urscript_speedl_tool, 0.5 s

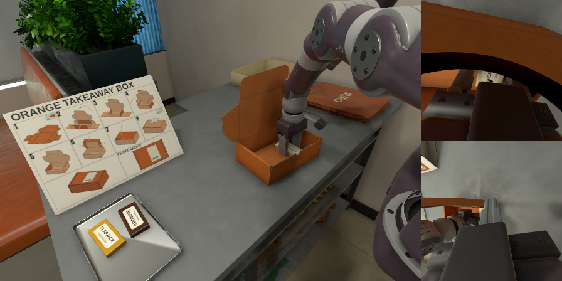R 320 294 786, -60 79 11, 64 39 66, 0. L 246 481 643, 6 100 4, 83 -7 55, 55. Base. Camera 498, -4 56 83, 100 7 0

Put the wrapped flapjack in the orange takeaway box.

speedl(in_tool([0.000, 0.001, 0.000, 0.00, 0.00, 0.00]), a=5) # right
rq_move(255) # right
speedl(in_tool([0.001, -0.003, -0.130, 0.00, 0.00, 0.00]), a=5) # left
rq_move(105) # left
set_base([0.000, 0.000, 0.000])
